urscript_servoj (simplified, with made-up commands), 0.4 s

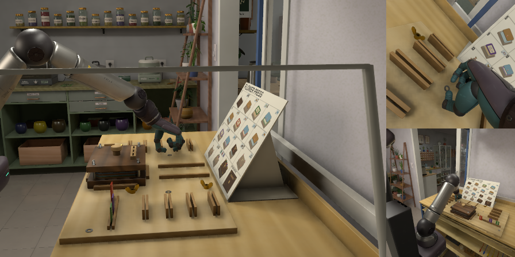R joints 5 44 33 82 -53 27 40, 678 182 24, 2 0 -100, 98 22 2, 11, tips 18 28 106, 18 65 108, 7 43 74, -10 40 66, -22 39 59. Torso joints 632. Base. Camera 615 -1172 427, 10 97 -23, 99 -11 -1
servoj([0.0888, 0.7736, 0.5673, 1.4267, -0.9245, 0.4759, 0.7042])
rq_move(225)
set_thumb([0.018, 0.028, 0.106])
set_index([0.018, 0.065, 0.108])
set_middle([0.007, 0.043, 0.074])
set_ring([-0.010, 0.040, 0.066])
set_little([-0.022, 0.039, 0.059])
set_torso([0.632])
set_base([0.000, 0.000, 0.0000])

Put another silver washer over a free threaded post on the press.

servoj([0.0749, 0.7849, 0.5434, 1.4342, -0.9400, 0.4519, 0.7262])
set_little([-0.021, 0.039, 0.059])
